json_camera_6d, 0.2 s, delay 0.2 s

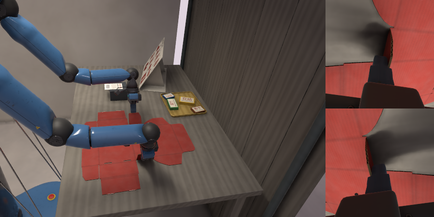R -83 219 1070, -16 57 81, 20 82 -54, 0. L -165 33 1334, 1 97 23, 26 22 -94, 0. Base. Camera 843, 8 -83 -56
{"right": {"position": [-0.083, 0.219, 1.070], "rotation": [0.966, -0.077, 0.248, 0.203, 0.819, -0.537], "gripper": 0.000}, "left": {"position": [-0.165, 0.033, 1.334], "rotation": [0.965, -0.072, 0.251, 0.260, 0.215, -0.941], "gripper": 0.000}, "base": [0.000, 0.000, 0.000]}

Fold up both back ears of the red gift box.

{"right": {"position": [-0.099, 0.189, 1.122], "rotation": [0.965, -0.073, 0.250, 0.217, 0.758, -0.615], "gripper": 0.000}, "left": {"position": [-0.150, 0.072, 1.288], "rotation": [0.966, -0.074, 0.249, 0.260, 0.312, -0.914], "gripper": 0.000}, "base": [0.000, 0.000, 0.000]}
